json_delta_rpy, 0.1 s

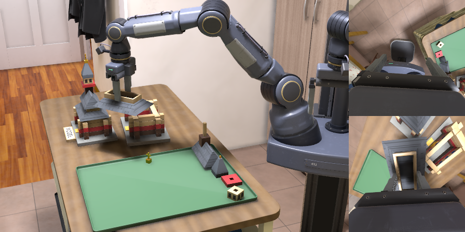R 152 -728 219, 0 0 -100, -97 26 0, 50. L 373 -58 319, 0 0 -100, 0 -100 0, 110. Base. Camera 1584 -170 838, -88 -23 -42, -25 97 -1

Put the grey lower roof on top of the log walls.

{"right": {"position": {"x": -14.1, "y": 1.2, "z": 2.7}, "rotation": {"roll": 0.0, "pitch": 0.0, "yaw": -4.1}, "grip": 0.35}}
